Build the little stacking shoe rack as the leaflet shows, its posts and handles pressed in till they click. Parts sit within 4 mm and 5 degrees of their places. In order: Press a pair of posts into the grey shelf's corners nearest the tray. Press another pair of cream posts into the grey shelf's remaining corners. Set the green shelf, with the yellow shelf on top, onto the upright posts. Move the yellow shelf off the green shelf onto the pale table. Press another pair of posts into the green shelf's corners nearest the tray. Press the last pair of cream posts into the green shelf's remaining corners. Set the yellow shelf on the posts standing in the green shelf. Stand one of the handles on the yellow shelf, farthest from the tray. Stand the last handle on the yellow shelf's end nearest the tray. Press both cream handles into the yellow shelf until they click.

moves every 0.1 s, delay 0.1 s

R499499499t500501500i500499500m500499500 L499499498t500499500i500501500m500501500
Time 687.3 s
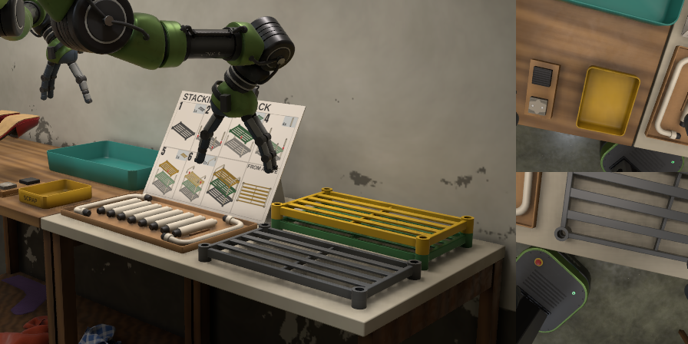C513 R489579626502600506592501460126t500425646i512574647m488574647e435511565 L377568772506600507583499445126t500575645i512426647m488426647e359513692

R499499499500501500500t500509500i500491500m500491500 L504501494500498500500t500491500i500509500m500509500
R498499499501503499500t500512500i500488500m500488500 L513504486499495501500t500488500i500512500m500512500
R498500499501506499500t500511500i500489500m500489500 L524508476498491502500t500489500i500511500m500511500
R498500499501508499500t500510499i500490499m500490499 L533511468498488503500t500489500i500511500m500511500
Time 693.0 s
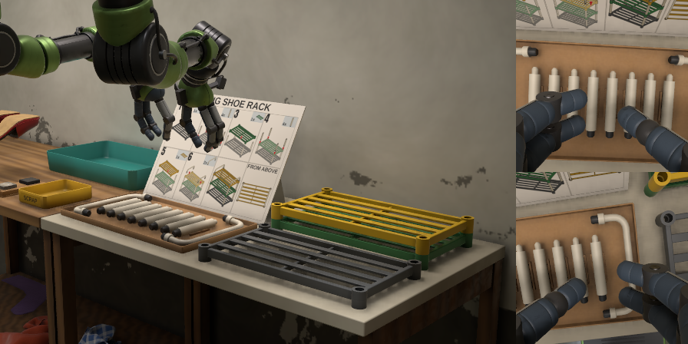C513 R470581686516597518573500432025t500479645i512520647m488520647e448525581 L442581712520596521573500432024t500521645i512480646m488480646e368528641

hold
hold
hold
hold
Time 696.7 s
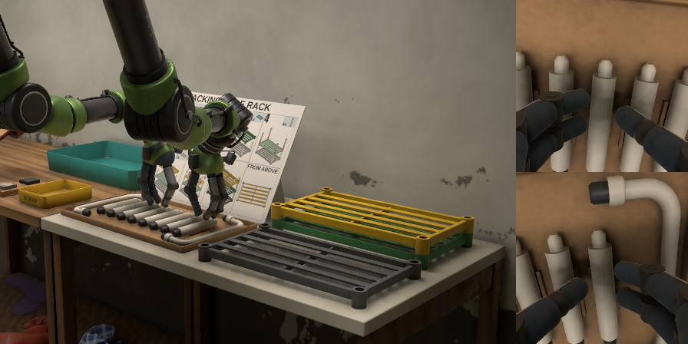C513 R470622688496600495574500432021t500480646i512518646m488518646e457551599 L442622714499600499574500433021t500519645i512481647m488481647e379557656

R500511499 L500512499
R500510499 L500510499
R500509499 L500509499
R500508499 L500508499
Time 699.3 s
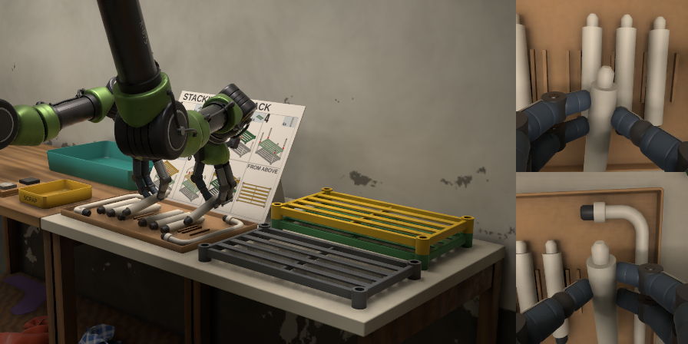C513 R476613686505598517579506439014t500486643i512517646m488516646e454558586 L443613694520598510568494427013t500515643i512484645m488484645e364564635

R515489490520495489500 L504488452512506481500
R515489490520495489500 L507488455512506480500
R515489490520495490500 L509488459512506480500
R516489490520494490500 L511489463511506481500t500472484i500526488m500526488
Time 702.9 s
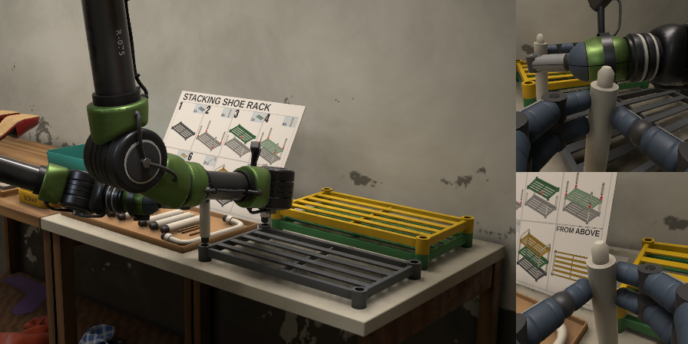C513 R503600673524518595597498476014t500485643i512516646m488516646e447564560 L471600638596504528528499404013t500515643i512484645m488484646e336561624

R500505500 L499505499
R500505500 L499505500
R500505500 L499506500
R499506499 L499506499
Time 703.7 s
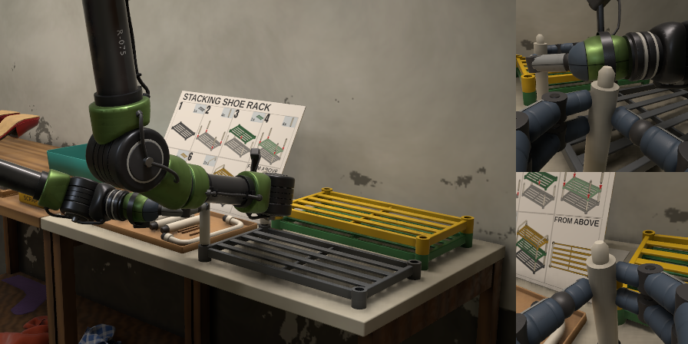C513 R503604673524519595597497476014t500485643i512516646m488516646e448563561 L471604638596504528528499404013t500515643i512485645m488484646e338562624

R500506500 L499505500
R499508499 L499507499
R499510499t500527486i500471485 L499509500
R499512499 L499510500
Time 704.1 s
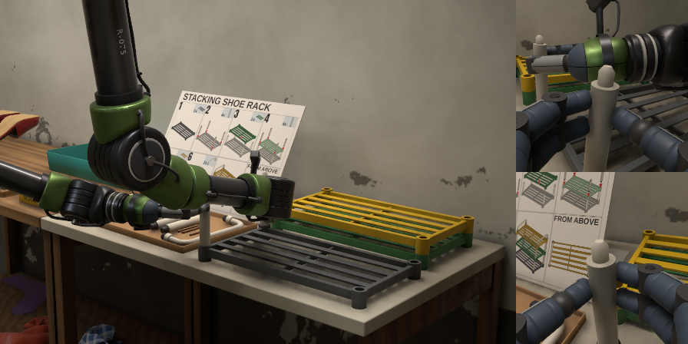C513 R503605673524518596597497476014t500485643i512516646m488516646e449563561 L471605638596503528528499404013t500515643i512485645m488484646e339562624

R500514499 L499512500
R499515499498499501500t500530482i500474487m500473487 L499513500t500471483i500525488m500525488
hold
hold
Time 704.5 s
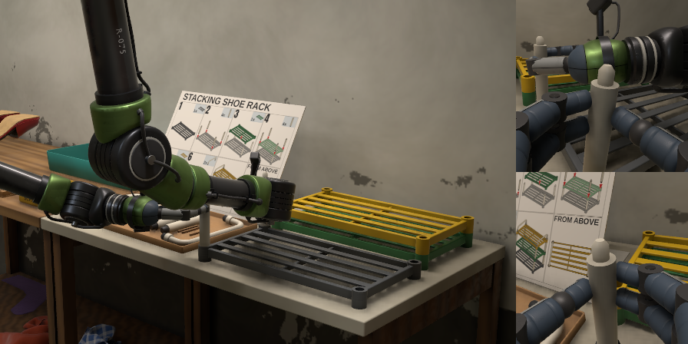C513 R503605673523517596597497477014t500486643i512517646m488516646e450563562 L471605638596501528528500404013t500515643i512484645m488484646e340562625

hold
R499510499t500523488i500479491m500479491 L499508500t500477488i500519492m500520492
R499506499t500508497i500493498m500492498 L499505501t500492497i500507498m500507498
R499503500t500499500i500501500m500501500 L499502500t500501500i500499500m500499500
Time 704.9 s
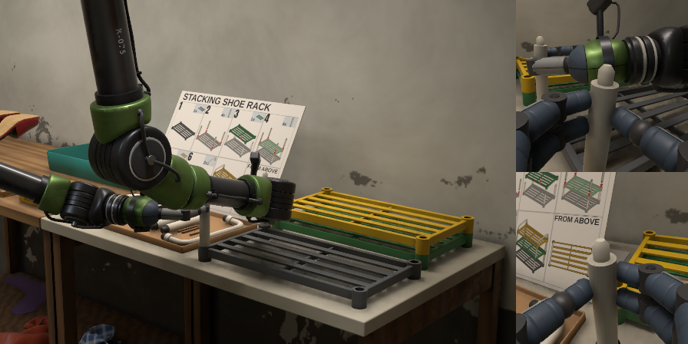C513 R503605673523517596597497477014t500486643i512517646m488516646e449563562 L471605638596502528528500404014t500515643i512484646m488484646e340562625

R499501500t500498500i500502500m500502500 L500500500t500502500i500498500m500498500
R499499500 L500498500
R499495499 L500496500
R498495496 L496496499
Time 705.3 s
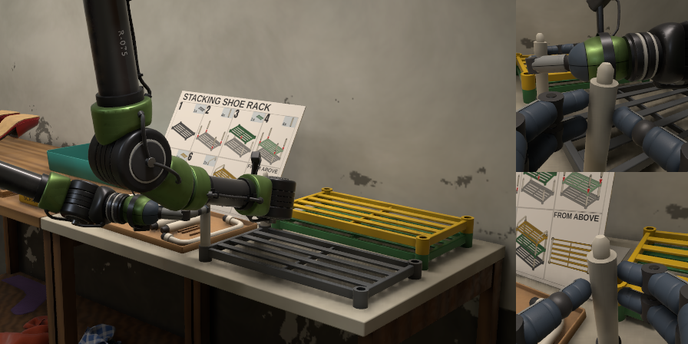C513 R504605673523519595597497477019t500483643i512520647m488519646e448564561 L471605638596504528528499404019t500517643i512482646m488481646e338562624

R497496492 L491496497i500501500
R495496485 L483496496500500501500
R494496479499501501500 L476496497499499502500t500501501i500499500m500499500
R493496479495503503500t500499501m500501500 L471498507496497506500t500502501
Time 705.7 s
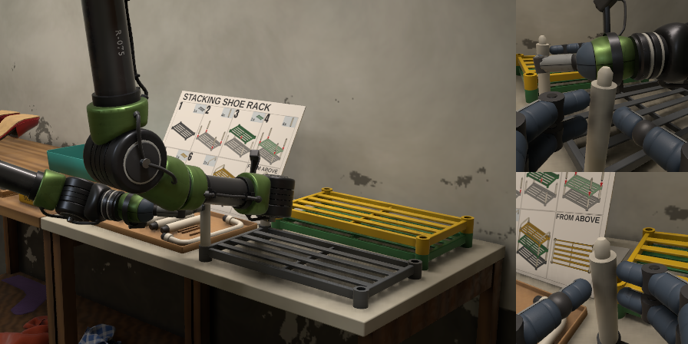C513 R503604670523519595597498477019t500483643i512520646m488519646e447564560 L468604637596505528528499404018t500517643i512482646m488482646e336561624

R493497483491505505500t500497501i500501500 L470499519494495509500t500503502i500498501
R493498493486506507500t500496502 L474501533491494513500t500503501m500499500
R493500501484507508500 L478504543490492516500
R493501506483508509500m500501500 L481505548489491518500i500499500
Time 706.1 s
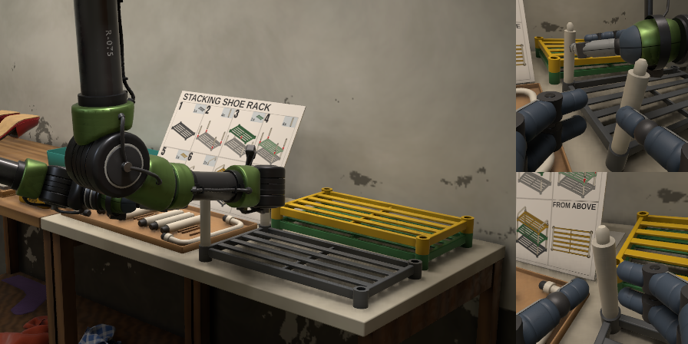C513 R500604666527534590596501471023t500480645i512520646m488520646e440564554 L458604646592521533535495406023t500520645i512480647m488480646e328558616

R491501508483508509500 L482506550488491519500
R489500508482508510500t500499500 L482506550488491519500
R486500508482508510500 L482507551488491519500
R482499508482508510500 L481507551488491519500
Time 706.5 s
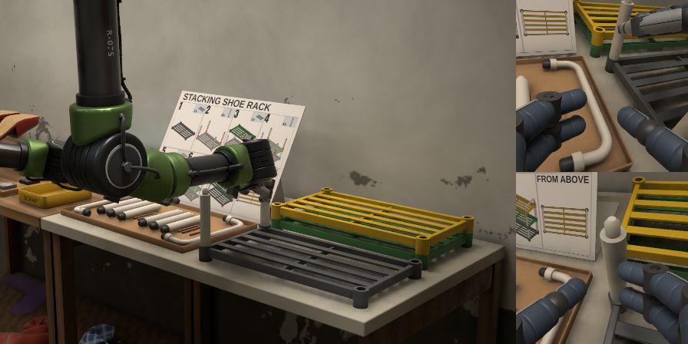C513 R497605668530553580593505463024t500479645i512520646m488520646e440564553 L453607662583542537544492410024t500521645i512480647m488480646e331558610

R479500509482508509500 L482506551488490519500
R475501511482508509500 L482506551488490519500
R473502513482508509500 L482506551488490519500
R469504517482508510500 L482506551488491519500
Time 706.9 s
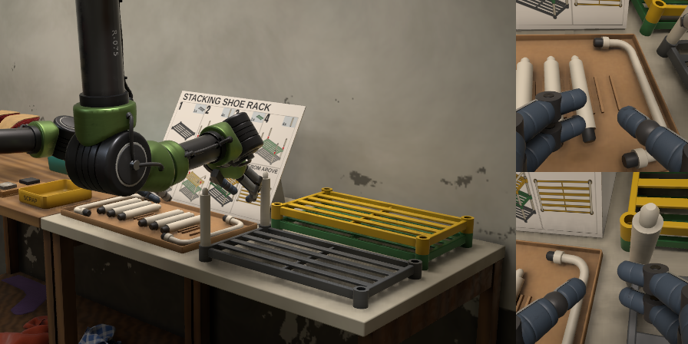C513 R490605671530571564588505453025t500479645i512521646m488521646e441564555 L447610679568564537555490417024t500521645i512480647m488480646e341560609

R466506521482508510500 L482506551488491519500
R463510525482508510500 L483506552488491519500
R461512528483508510500 L483506551488491519500
R460514530483508509500 L483506549489491519500
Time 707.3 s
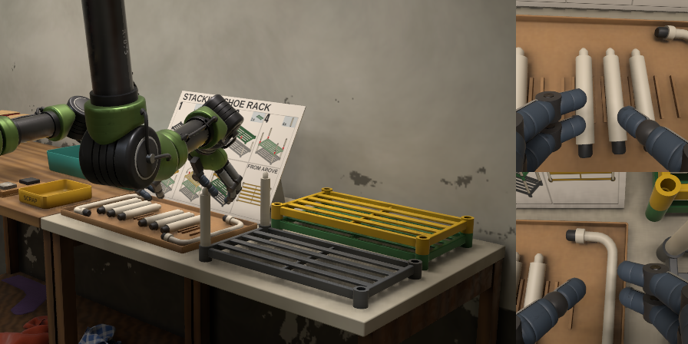C513 R479608678526586544583504444025t500479645i512521646m488521646e445563563 L441612697548581533565492424024t500521645i512479647m488480646e352563619

R461514531484507509500 L484505545489492518500
R465513528486506508500 L487504540491493515500
R470511524489505507500 L489503533492494512500
R477508518491504505500 L492502524495495509500
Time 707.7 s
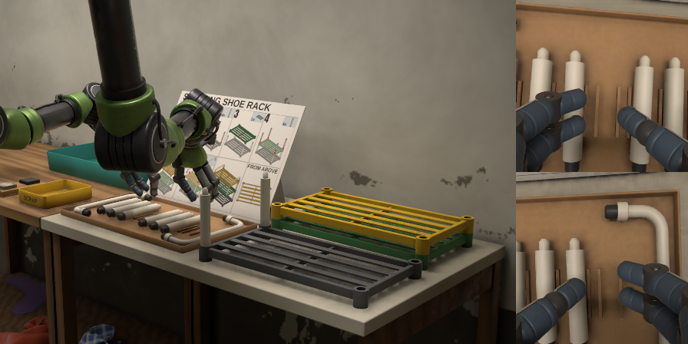C513 R465614689519595524577501436025t500479645i512521646m488521646e447560581 L435615714526593525573497432024t500521645i512479647m488480646e364563637

R484505512494503503500 L494501517496497507500
R491503506 L496500509
R496501502499501501500 L498499503499499502500
hold
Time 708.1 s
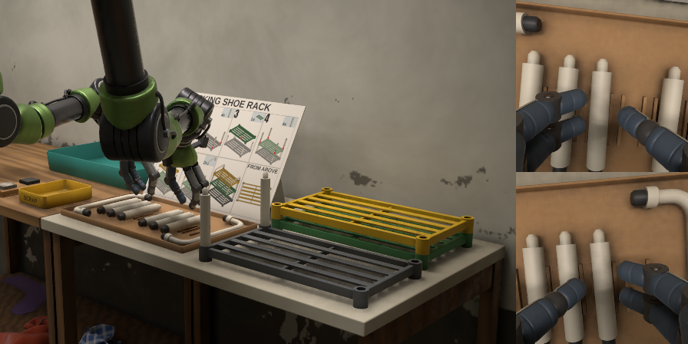C513 R461616693517597518575499434025t500479645i512521646m488521646e447558586 L433615718520595522575499434024t500521645i512479647m488480646e366563642

L500499499
hold
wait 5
R501501500497500503500t500502500i500498500m500499500 L501502500498500503500t500499500i500502499m500501500
R503503501495499505500t500509497i500493498m500493498 L502504501495500505500t500492498i500507498m500506499
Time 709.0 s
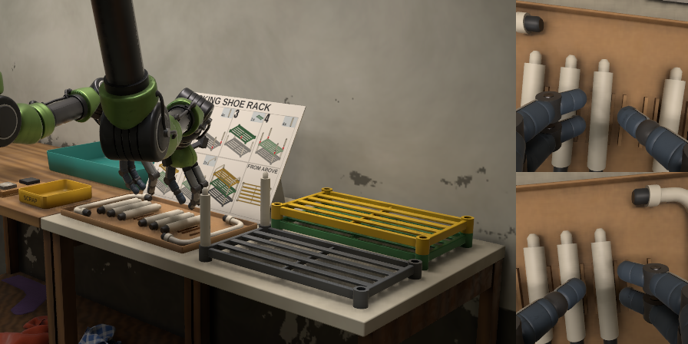C513 R461616693516597518575500434025t500479645i512521646m488521646e447558586 L433615718520596522575500434024t500521645i512479647m488480646e366563642

R504506503491500508500t500504499i500497499m500497499 L504506503491500508500t500497499i500503499m500502499
R505508504489500510500t500510497i500492498m500492498 L505508505488499510500t500490497i500508498m500507498
R505508504487500511500t500496502i500502501m500502501 L505509505487499511500t500504501i500498501m500498501
R505508504486500512500 L504509505486499512500t500504502
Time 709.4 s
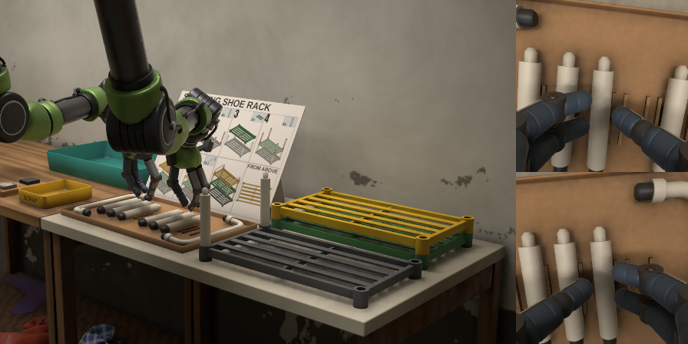C513 R462618694509599510575500434014t500485644i512516645m488516645e450555593 L434618719512598514576500434015t500516644i512484645m488484645e370561648

R505510503488500511500 L504511504488500511500
R504511502490500509500 L503512503490500509500
R502513500494500506500 L502513500
R501512499 L501512499497500503500
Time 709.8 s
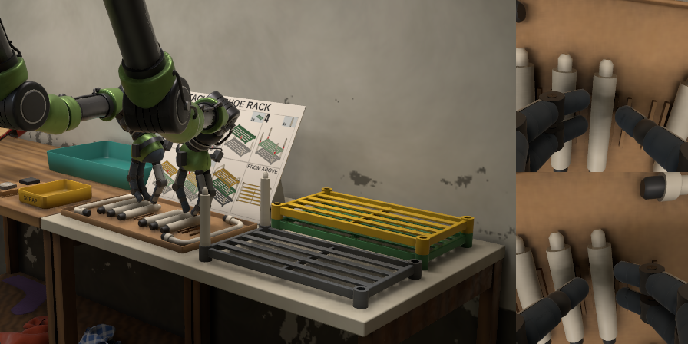C513 R463622695495600494575500434020t500481646i512518646m488518646e456547606 L435623721498600498576500435020t500519645i512482646m488482646e378556660

R500512499499500501500 L500511499
R500510499 L500510499
R500509499 L500509499
R500507499 L500507499
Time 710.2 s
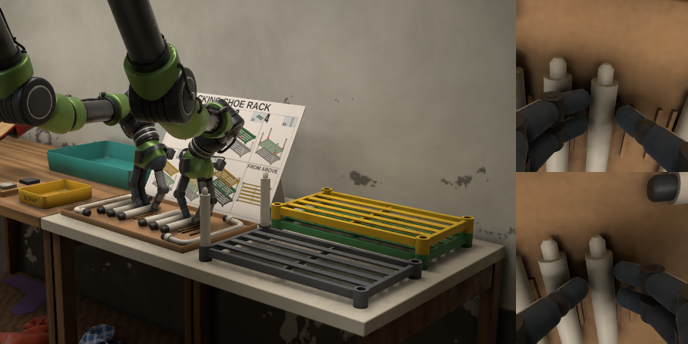C513 R463626695493599492575500434021t500480646i512518646m488518646e457545608 L435626721496600496576501435021t500520646i512482646m488482646e379556661

L499506499i500498501
Li500497501
Rt500498500 Li500496502m500498501
Li500495502
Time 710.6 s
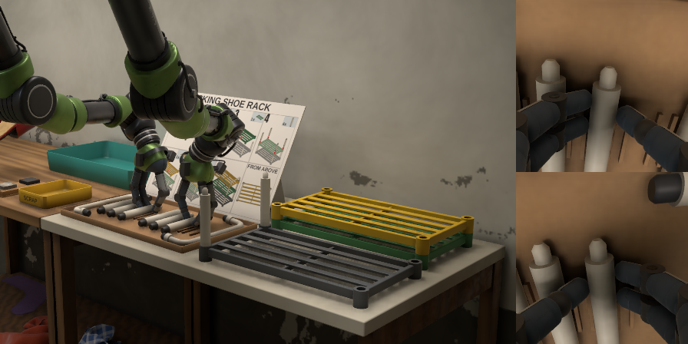C513 R464628695493599492575500434020t500481645i512518646m488518646e457544609 L436627720496600497576501435019t500520646i512484646m488483646e380555662

Lm500497501
Rt500497501 Li500494502
R499502499t500498501i500496500m500496500 Lt500494498i500502500m500503499
R499503499 L498506500t500481492i500513495m500514495
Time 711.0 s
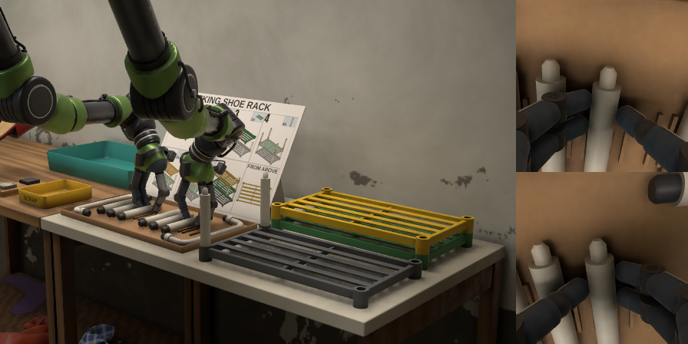C513 R464628695493599492575500434020t500481645i512518646m488518646e457544609 L436627720496600497576502435019t500519645i512484646m488483646e380555662

Ri500496500 Lt500470483i500523489m500524489
Rt500511496i500492497m500492497 L498506499t500467480i500526487m500526487
R499501500t500524488i500482492m500483492 L499504499t500469482
R499497500t500534480i500474487m500475487 L499500499m500526487
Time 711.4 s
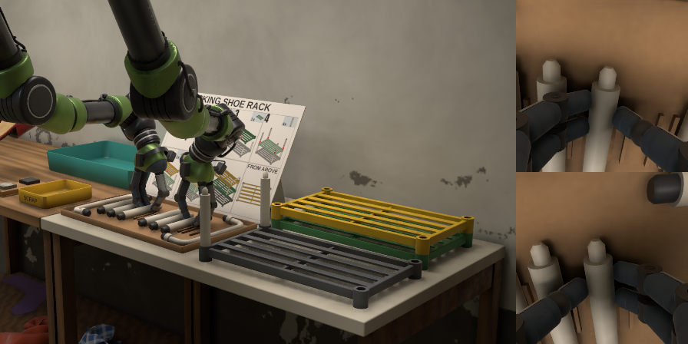C513 R464628695493599493575500434016t500483644i512516646m488516646e457544610 L436627721495600498576502435014t500515643i512485645m488484646e380555662

R499489499t500531482i500475488 L498492499
R499478499i500474488m500474488 L498481499
R499466499502500498500t500529484 L498467499501500497500
R499456498505500496500 L499455498504500495500
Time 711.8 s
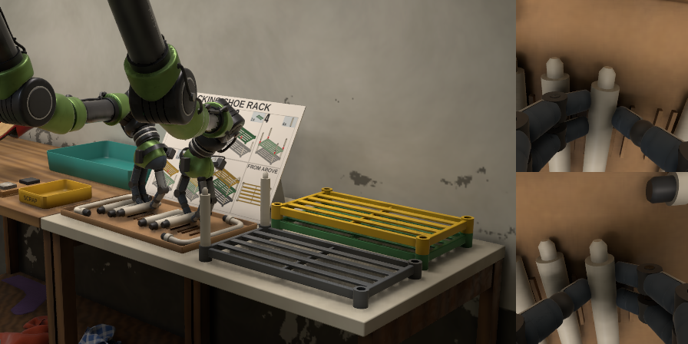C513 R464622696493600493575500434014t500485643i512516646m488516646e456546607 L435623721496600497576501435014t500515643i512485645m488484646e379556660

R499452496509500492500 L499448497508500492500
R499450496513500489500 L499444496512500489500
R498451496515500487500 L499445496514500487500
R498453497515500487500 L499447497515500487500t500471484i500527487
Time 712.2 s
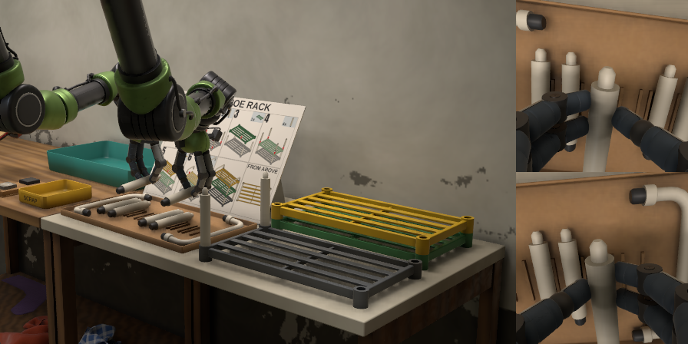C513 R463606695505600506575500434014t500485643i512516646m488516646e452553596 L435605721508599509576500435014t500515643i512485645m488484646e373560653

R498458497514500488500 L499452497514500487500
R499464498512500489500 L499459498513500489500
R499472498510500491500 L499468498510500491500
R500479498507500494500 L500475498508500494500
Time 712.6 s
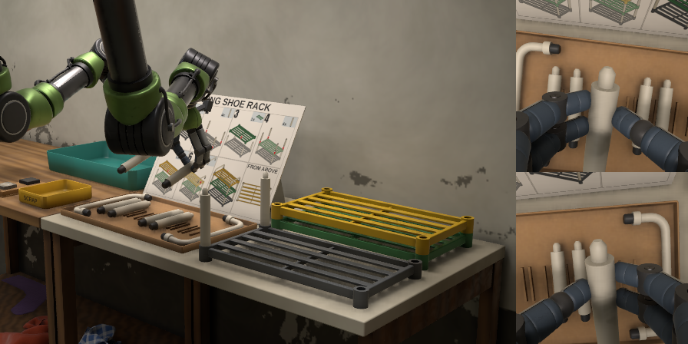C513 R463594695517597519575500434014t500485643i512516646m488516646e449556590 L435591720520595523576499435014t500515643i512485645m488484646e370561647

R500486499505500496500 L500484498505500496500
hold
hold
L499499499
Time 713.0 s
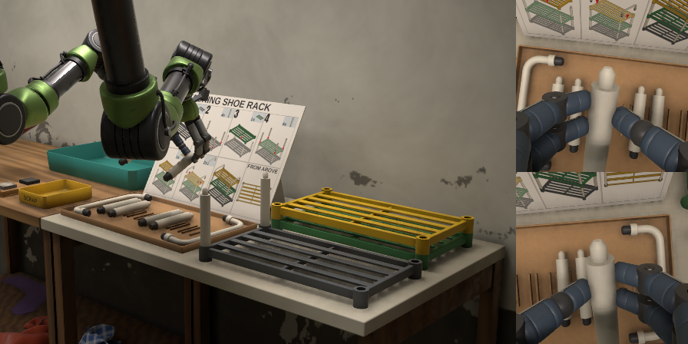C513 R463590695521595524575500434014t500485643i512516646m488516646e448558587 L435586720525593528576499435014t500515643i512485645m488484646e368562645

hold
hold
hold
B500494500
B500484500
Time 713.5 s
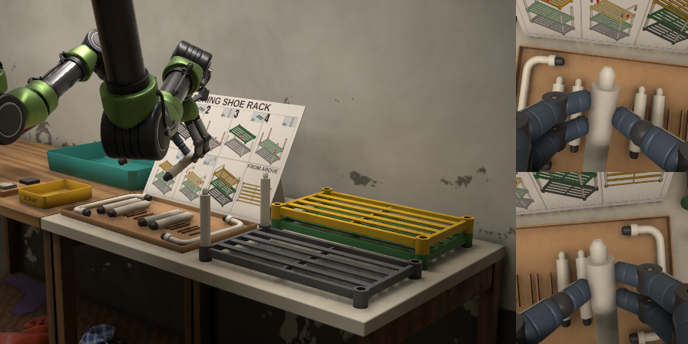C513 R463590695521595525575500434014t500485643i512516646m488516646e448558587 L435586720525593528576499435014t500515643i512485645m488484646e368562645

B500473501
B500463501
Rt500528485i500473487m500474487 Lt500472485i500527486m500527486 B500453500
B500445500
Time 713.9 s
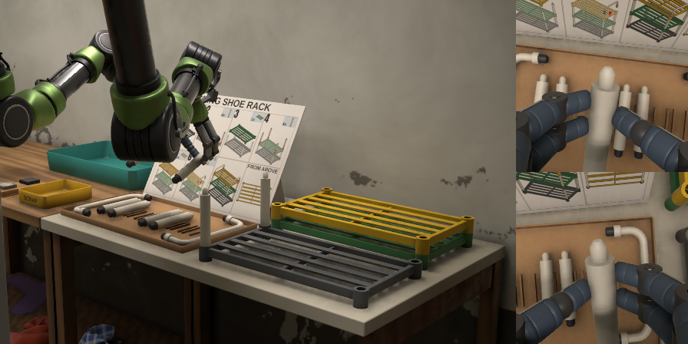C513 R471590688522595524575500434014t500485643i512516646m488516646e455558580 L442586714525593528576499435014t500515643i512485645m488484646e376562637

R500499498 B500440501
B501436501
B501434501
B500435501
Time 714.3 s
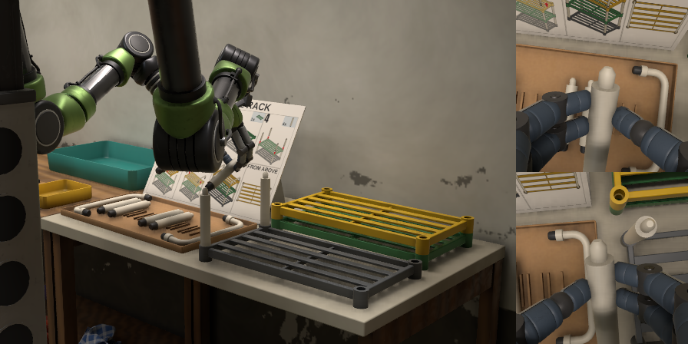C513 R490590671521595525575500434014t500485643i512516646m488516646e475558563 L462586696525593528576499435014t500515643i512485645m488484646e395562620

B500437501
B500441501
L499499499 B501446501
B500454500
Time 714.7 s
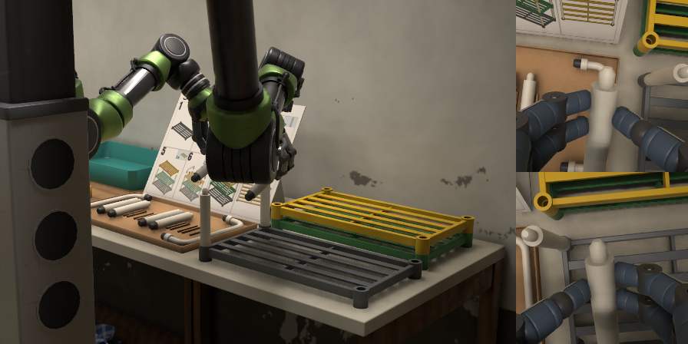C513 R513589650521595525576500435014t500485643i512516646m488516646e500558541 L484586676524593528576500435014t500515643i512485645m488484646e419562598

B500463500
B500473500
B500484500
hold
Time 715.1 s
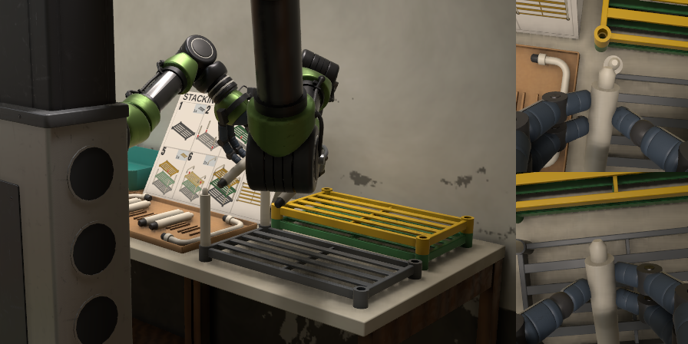C513 R524589641521595525576501435014t500485643i512516646m488516646e508558534 L495586666524593528576500435014t500515643i512485645m488484646e428562590

hold
hold
hold
hold
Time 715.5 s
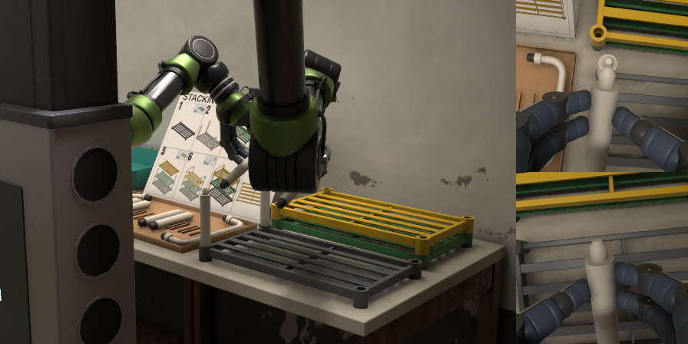C513 R523590641521595525576500435014t500485643i512516646m488516646e509558533 L495586666525593528576499435014t500515643i512485645m488484646e429562590

hold
Lt500473486i500528485
hold
hold
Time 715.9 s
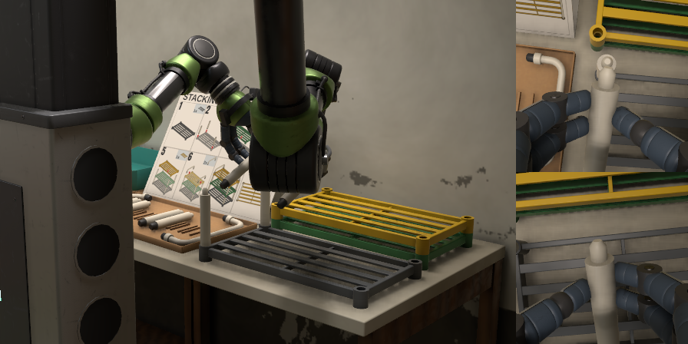C513 R524590640521595525576500435014t500485643i512516646m488516646e509558533 L496586666525593528576499435014t500515643i512485645m488484646e429562590

R503501490503500498500 L509501495502501497500
R507504478507499496500 L521503490505503494500
R512507465511499493500 L534506483508504490500
R515508456514498491500 L543507478510505487500
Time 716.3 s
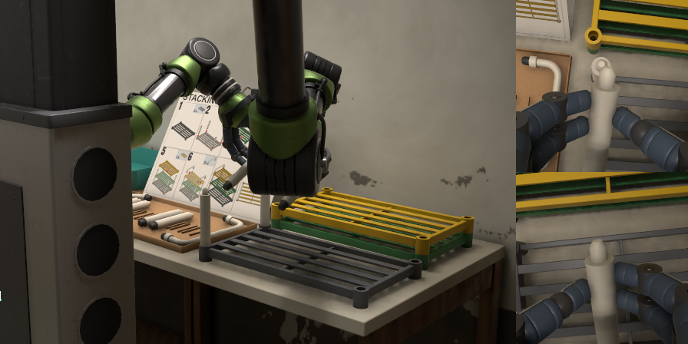C513 R525590638523593527576500435014t500485643i512516646m488516646e508559529 L498587665527592529576498434014t500515643i512485645m488484646e429562588

R518509449516498489500 L550509474512506484500
R519509444517498488500 L554510471513507482500
R520509441518499488500 L556512469514507482500
R520509439519499487500 L556512466514507481500
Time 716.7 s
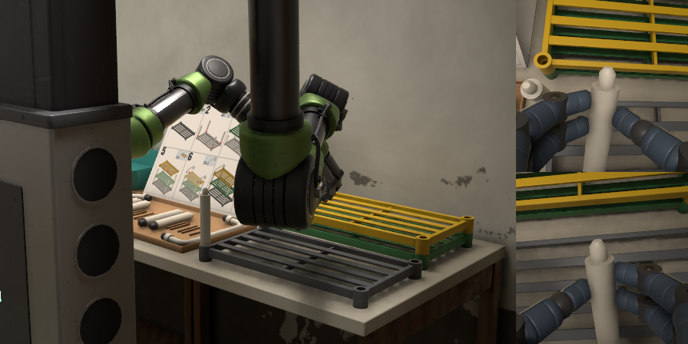C513 R531593623532584544578503437014t500485643i512516646m488516646e504564505 L515590657544581538570495429014t500515643i512485645m488484646e426563581

R519507437519499486500 L554514463514507481500
R518506437518499486500 L552514460514507481500
R515504441518500486500t500527486i500473486m500473486 L551512458514507481500
R513502447518500485500 L550510458514507481500
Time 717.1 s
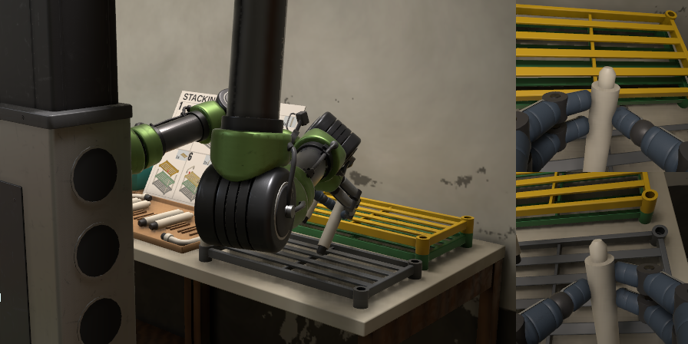C513 R538596600544564563580505440014t500485643i512516646m488516646e489559473 L536594644565560546562492422014t500515643i512485645m488484646e423564576

R509500456518500484500 L548507458514508481500
R507499464517501484500 L547504459514508481500
R504498471517501484500 L546500460514507481500
R503497476517501484500 L546497462514507482500
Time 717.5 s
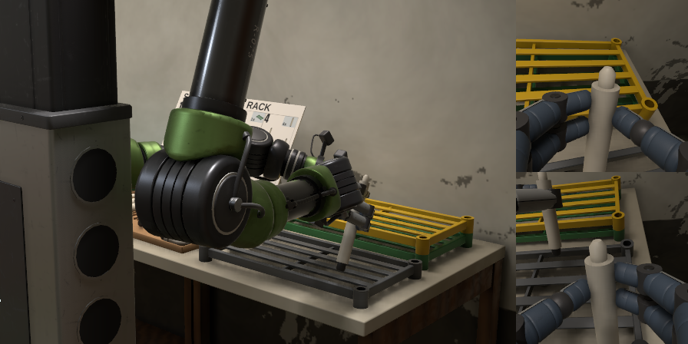C513 R541596586552545573580503440014t500484643i512515646m488516645e479554465 L551596631579540547554493416014t500515643i512485645m488484646e424564576

R502498481516501485500 L542497465513507483500
R501500484514501487500 L537498469512506485500t500473487m500528485
R501505488512501489500 L529504475510505488500
R501510491509501492500 L522509481507504491500
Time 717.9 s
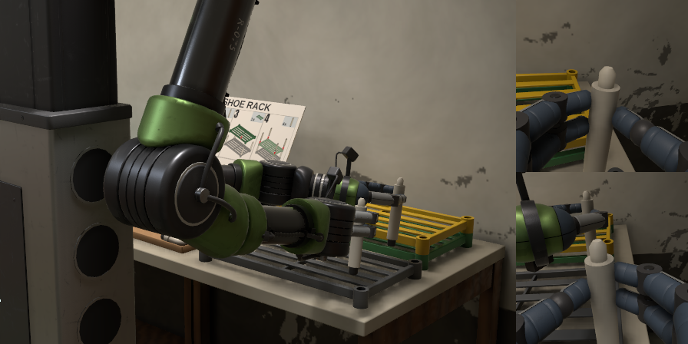C513 R542595579559519578580501440014t500484643i512515646m488516645e472551464 L568595618588513545546496411014t500516644i512485645m488485646e434563579

R500512495505501495500 L513511489504502494500
R500511497 L506510495
R499507499 L501507499
hold
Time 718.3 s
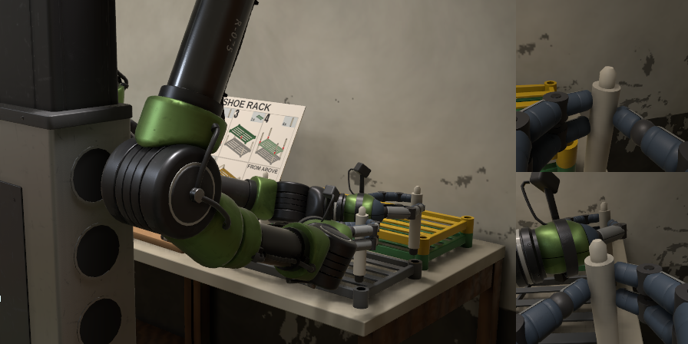C513 R543598577561511579579500439014t500484643i512515646m488516645e472552465 L572598614590505543544497410014t500516644i512485645m488485645e439562580

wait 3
L499499499
R499499500
R498499500
hold
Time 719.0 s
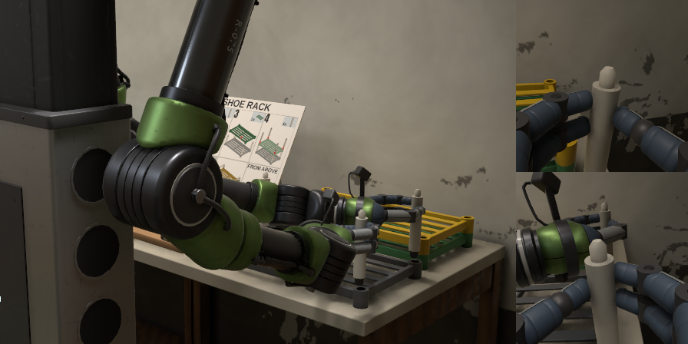C513 R542599577561511579579500439014t500484643i512515646m488516645e472552465 L572599614590505543543497410014t500516644i512485645m488485645e440562580

hold
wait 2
R501500501501500499500 L500500501
R502501501 L500501501501501500500
R503502502 L501501502501501499500
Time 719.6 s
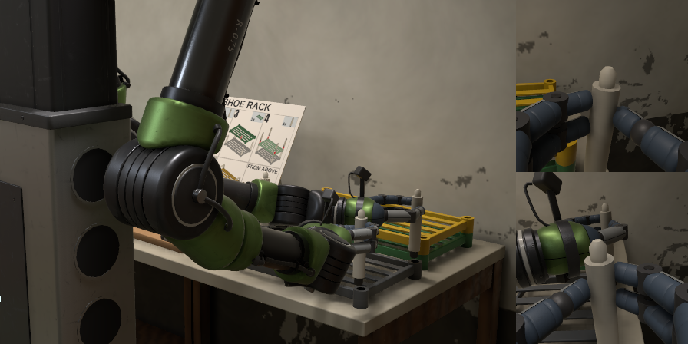C513 R542599577561510579579499439014t500484643i512515646m488516645e472552465 L572599614590505543543497410014t500516644i512485645m488485645e440562580

R503502501 L501502502
R501503501 L501503501
R500505500 L500504500
R499506500 L499505500
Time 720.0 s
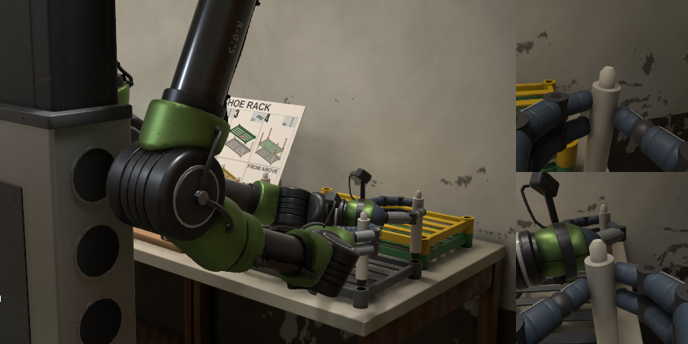C513 R544600578561510579579499439014t500484643i512515646m488516645e473553467 L573600615590504543543498410014t500516644i512485645m488485645e442561581

R499506500501500500500 L499505500
R499505500 L499505500
R499505500 L499505499
R499505500 L499506499t500473487i500528484
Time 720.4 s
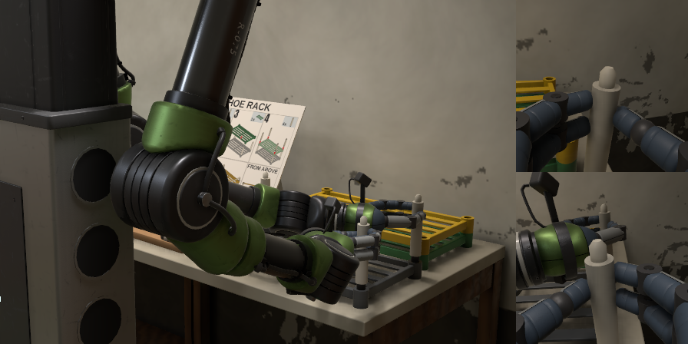C513 R543602578561509579579500439014t500484643i512515646m488516645e474554468 L573602615590504543543498410014t500516644i512485645m488485645e442561581

R499506499t500527487i500472485 L499506499
R499506499 L499506500
R500505499 L499506500
R499504500 L499506500
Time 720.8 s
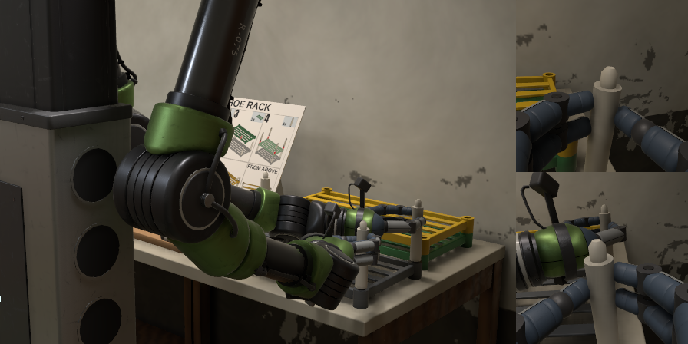C513 R544604578561509579579500439014t500484644i512515645m488515645e474554468 L573604615590504542543498410014t500517645i512487644m488486645e444560582

R499504500 L499507500t500470485i500526486m500525487
R499506500 L499509499
R500507500 L499511499
R500508500 L499513500
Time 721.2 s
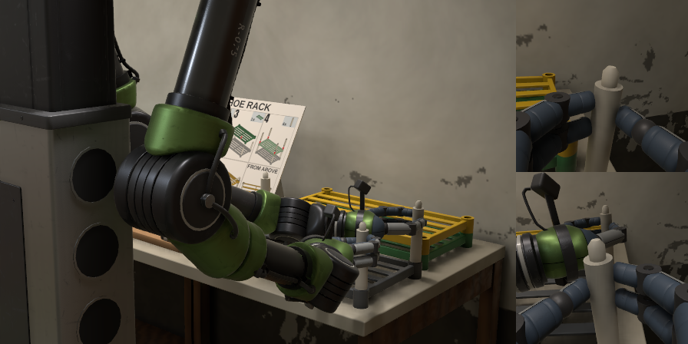C513 R543605578561508579579500439014t500484644i512515645m488515645e475554469 L573605614591503542542498410014t500518645i512487644m488487644e446560582

R500510500 L499515500
Lt500467480i500522490m500523490
Rt500531482i500476488m500475488
hold
